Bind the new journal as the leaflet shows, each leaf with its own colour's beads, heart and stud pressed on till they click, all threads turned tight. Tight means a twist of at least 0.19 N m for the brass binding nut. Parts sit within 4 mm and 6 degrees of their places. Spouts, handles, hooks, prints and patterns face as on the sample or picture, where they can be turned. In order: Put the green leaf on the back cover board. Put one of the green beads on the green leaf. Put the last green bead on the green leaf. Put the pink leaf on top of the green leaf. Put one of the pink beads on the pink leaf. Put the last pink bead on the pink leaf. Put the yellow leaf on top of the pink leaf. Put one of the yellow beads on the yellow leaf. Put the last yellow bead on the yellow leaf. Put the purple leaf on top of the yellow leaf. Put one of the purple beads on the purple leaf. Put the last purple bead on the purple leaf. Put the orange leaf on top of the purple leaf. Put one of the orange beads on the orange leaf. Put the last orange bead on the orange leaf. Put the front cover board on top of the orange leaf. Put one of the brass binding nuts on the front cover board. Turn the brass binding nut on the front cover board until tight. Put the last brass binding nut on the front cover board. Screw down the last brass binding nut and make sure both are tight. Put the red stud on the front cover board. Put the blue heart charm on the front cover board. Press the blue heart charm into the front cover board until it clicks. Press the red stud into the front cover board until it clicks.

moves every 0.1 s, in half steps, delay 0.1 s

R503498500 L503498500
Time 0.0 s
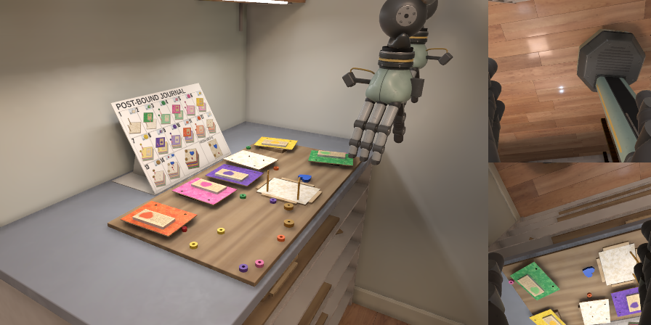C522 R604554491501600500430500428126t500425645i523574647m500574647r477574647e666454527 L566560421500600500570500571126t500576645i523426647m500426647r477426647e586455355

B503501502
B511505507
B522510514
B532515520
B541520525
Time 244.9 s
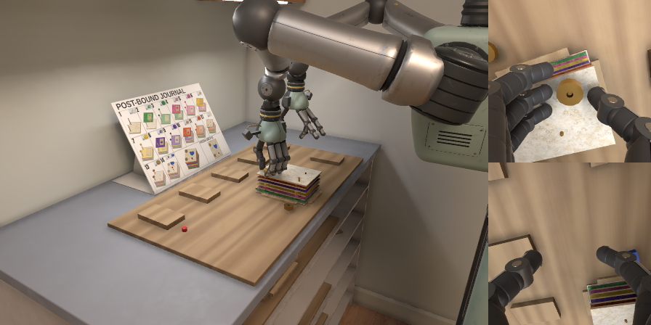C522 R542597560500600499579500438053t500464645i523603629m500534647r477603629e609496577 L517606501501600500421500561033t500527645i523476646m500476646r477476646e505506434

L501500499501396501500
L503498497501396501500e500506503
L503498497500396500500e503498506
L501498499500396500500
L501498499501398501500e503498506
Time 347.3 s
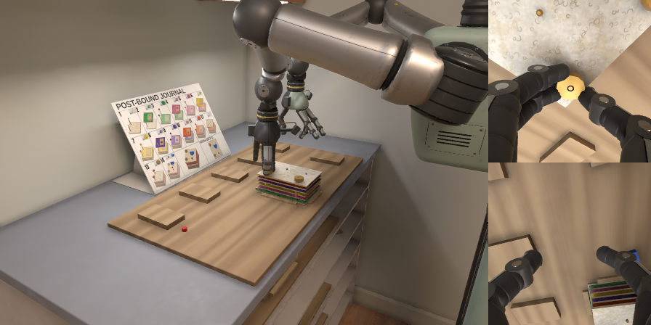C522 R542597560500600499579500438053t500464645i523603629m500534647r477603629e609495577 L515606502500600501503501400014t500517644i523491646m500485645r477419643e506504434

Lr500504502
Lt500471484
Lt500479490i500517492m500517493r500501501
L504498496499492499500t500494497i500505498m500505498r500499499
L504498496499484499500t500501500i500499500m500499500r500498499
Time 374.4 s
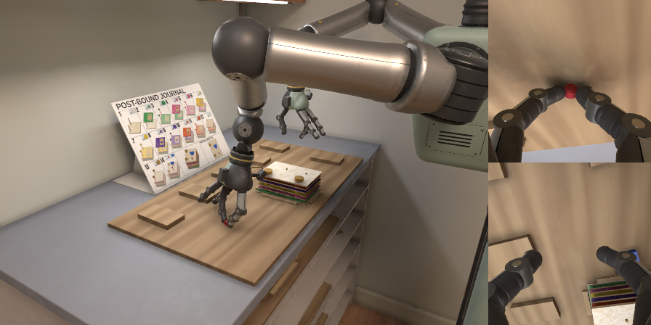C522 R542597560500600499579500438053t500464645i523603629m500534647r477603629e609496577 L489622455480597485559500419008t500515646i523402633m500489647r477398630e498515404

L500502500t500494498i500501501m500508497r500506505
L500498500i500503502m500507498r500506505
L500494500i500503502r500506505
L501492499500498500500m500506498r500505504
L503490497i500504502r500502501
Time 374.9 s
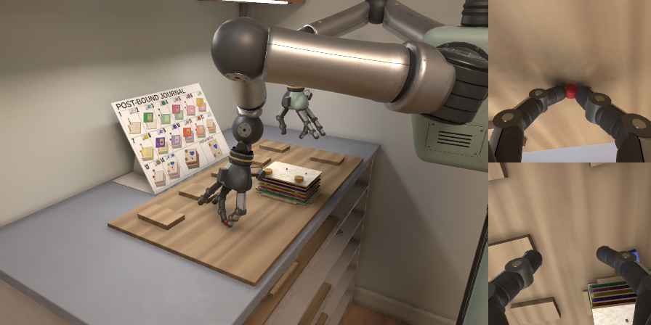C522 R542597560500600499579500438053t500464645i523603629m500534647r477603629e609496577 L488622456480597486559500419007t500514645i523405635m500489647r477406636e498515404

L501492499i500504503r500499499
Li500504503r500499499
Lr500502501
hold
L503498500501500499500
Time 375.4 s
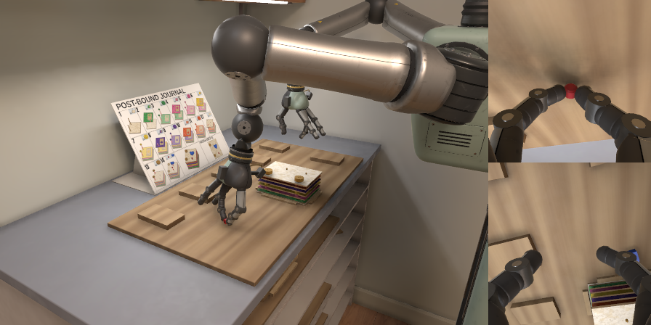C522 R542597560500600499579500438053t500464645i523603629m500534647r477603629e609496577 L488621455480597485560500420007t500514645i523409639m500489647r477409638e498514404

L506498500506500494500
L506498500511502489500
L507498499517502480500
L511500500523502475500
L511500500524502473500
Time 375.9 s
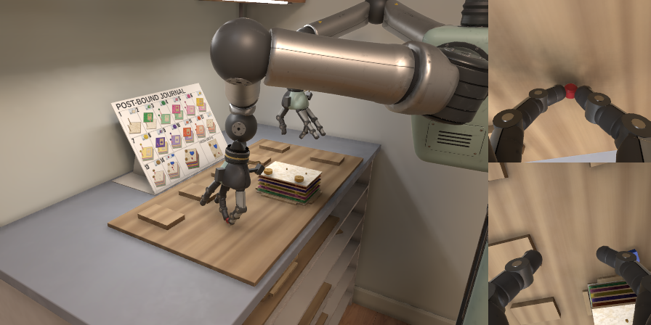C522 R542597560500600499579500438053t500464645i523603629m500534647r477603629e609496577 L490620456493600498559502419007t500514645i523410639m500489647r477410639e498516393

L510498501524502470500
L510500501524502470500
L511500503526502472500e509516452
L511500503524502473500
L513502501524502470500
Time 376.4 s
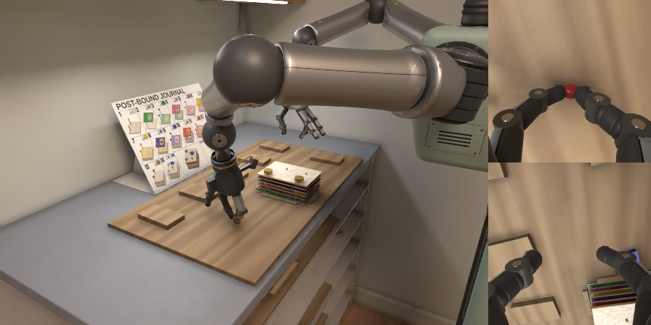C522 R542597560500600499579500438053t500464645i523603629m500534647r477603629e609495577 L493621458522595523558506419007t500514645i523410639m500489647r477410639e501521378

L511502503524502470500
L511502503526502472500
L513502504524502473500
L513502504524502473500
L513502504524502470500
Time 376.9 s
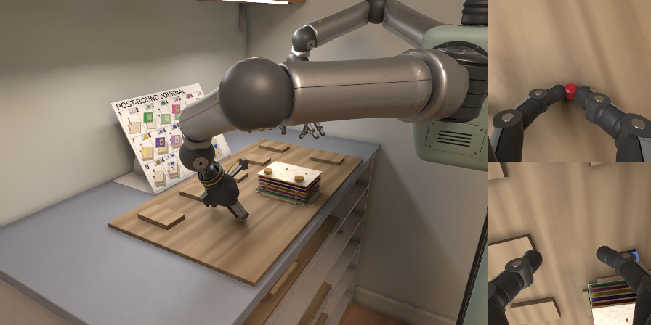C522 R542597560500600500579500438053t500464645i523603629m500534647r477603629e609495577 L496621459545578543558510419007t500514645i523410639m500489647r477410639e503528372

L513504504524502470500
L514504506524502473500
L513504504521502476500
L510502501517502480500
L507502501511502486500
